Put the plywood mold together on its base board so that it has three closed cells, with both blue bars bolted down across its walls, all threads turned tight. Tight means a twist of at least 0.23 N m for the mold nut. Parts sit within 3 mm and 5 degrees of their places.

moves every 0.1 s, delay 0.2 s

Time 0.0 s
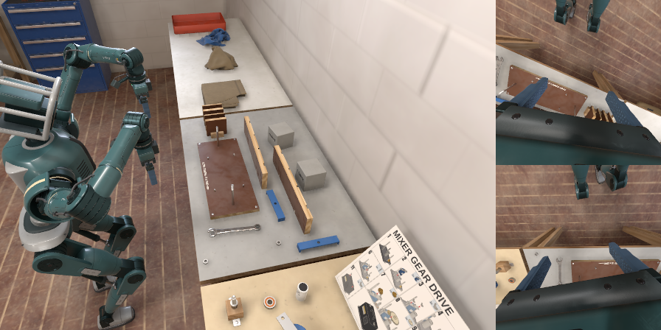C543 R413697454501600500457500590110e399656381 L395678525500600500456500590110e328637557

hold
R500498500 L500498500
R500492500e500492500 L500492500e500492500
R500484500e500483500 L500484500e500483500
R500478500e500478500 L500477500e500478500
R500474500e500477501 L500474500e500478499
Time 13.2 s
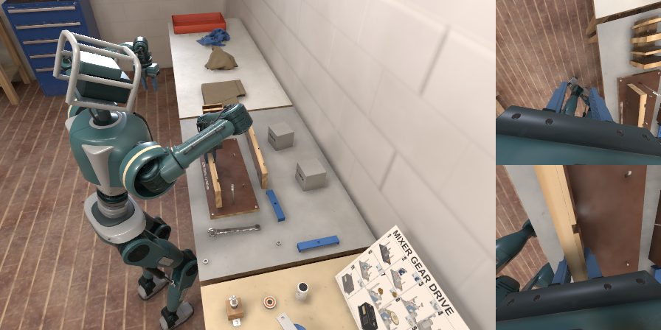C543 R459740517502600500597498523024e490646462 L380697596500600500598500478042e310656574

hold
hold
hold
R499498499
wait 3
R500501502
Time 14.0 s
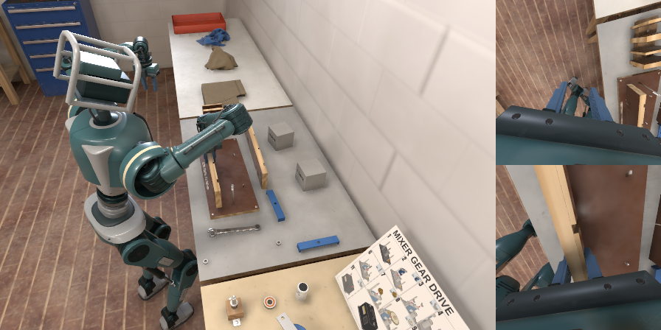C543 R458740517502600500597498523024e490646462 L380697596500600500598500478042e310656574

R499505503
R499506502
R500504500
R500503500
R500503499
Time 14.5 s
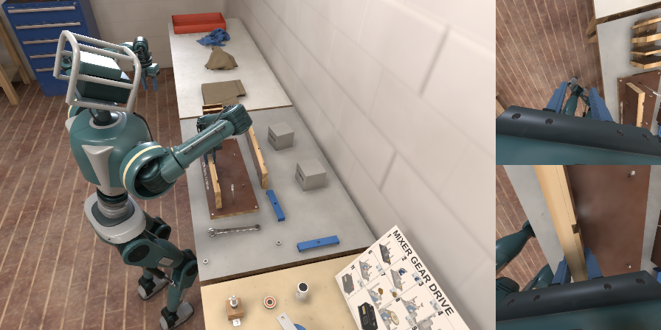C543 R458743518502600500597498523024e490647463 L380697596500600500598500478042e311656574

R499502499
hold
R499498500
hold
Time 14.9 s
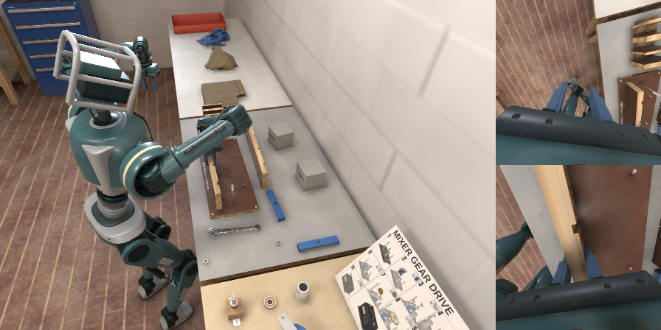C543 R459745518502600501597498523024e490648464 L380697596500600500598500478042e311656574

hold
R499500500
R499502500
R499503499
R499503499
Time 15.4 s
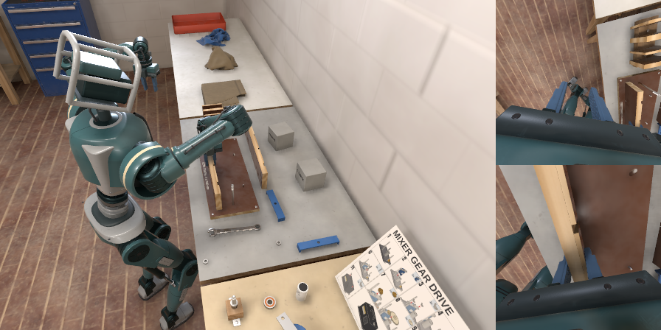C543 R459746518502600501597498523024e490649464 L380697596500600500598500478042e310656574

hold
hold
hold
R499502500500500501518
hold
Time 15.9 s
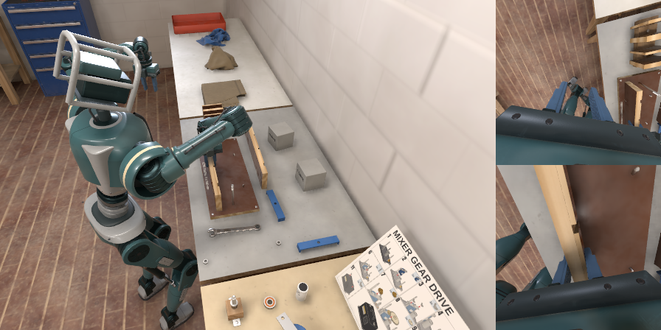C543 R459747518502600501597498523024e490649464 L380697596500600500598500478042e311656574

hold
hold
R500500499
hold
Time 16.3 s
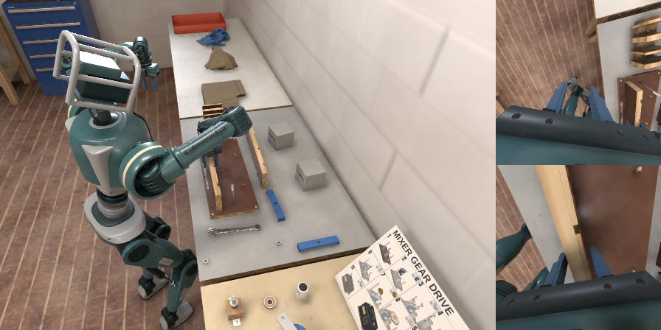C543 R458747518501600501597499523042e490650464 L380697596500600500598500478042e310656574

R500495500
R501487500
R501476500
R500464500
